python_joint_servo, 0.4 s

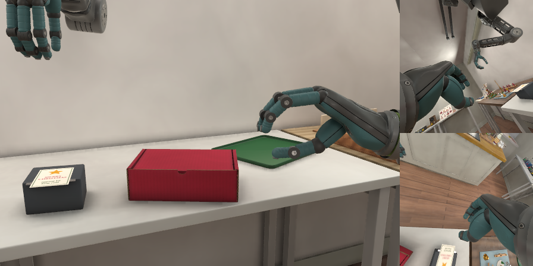R joints -13 14 -24 133 4 -93 9, 327 -119 1154, -24 -9 -97, 91 33 -26, 34, tips 15 22 124, 21 72 125, 4 71 125, -13 72 121. L joints -3 39 -30 54 -23 89 40, 317 270 1026, 27 -84 -47, -13 45 -88, 30, tips 15 -24 124, 21 -69 125, 4 -69 126, -13 -70 122. Torso joints 692. Base. Camera 806 370 1145, -89 -39 -22, -40 92 -1
right.servo_j([-0.229, 0.239, -0.421, 2.319, 0.065, -1.626, 0.154])
right.gripper.move(0.034)
right.move_thumb(0.015, 0.022, 0.124)
right.move_index(0.021, 0.072, 0.125)
right.move_middle(0.004, 0.071, 0.125)
right.move_ring(-0.013, 0.072, 0.121)
left.servo_j([-0.056, 0.686, -0.531, 0.938, -0.401, 1.554, 0.692])
left.gripper.move(0.030)
left.move_thumb(0.015, -0.024, 0.124)
left.move_index(0.021, -0.069, 0.125)
left.move_middle(0.004, -0.069, 0.126)
left.move_ring(-0.013, -0.070, 0.122)
torso.move(0.692)
base.move(0.000, 0.000, 0.000)

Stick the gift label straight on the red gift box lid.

left.move_thumb(0.015, -0.025, 0.124)
left.move_index(0.021, -0.070, 0.126)
base.move(-0.002, 0.002, -0.052)
